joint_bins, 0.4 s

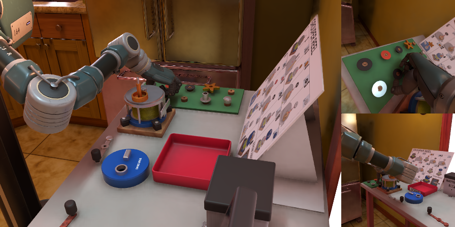R joints 58 33 -80 112 -149 69 -115, 504 30 13, -2 9 -100, 96 29 1, 26, tips 16 18 106, 16 75 107, 6 44 74, -9 40 66, -21 39 59. Torso joints 709. Base. Camera 640 -951 554, -10 85 -52, 99 8 -6

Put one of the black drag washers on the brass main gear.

128 128 128 128 128 128 128 53 128 131 128 128 124 128 128 128 128 128 128 128 128 128 128 128 128 128 128
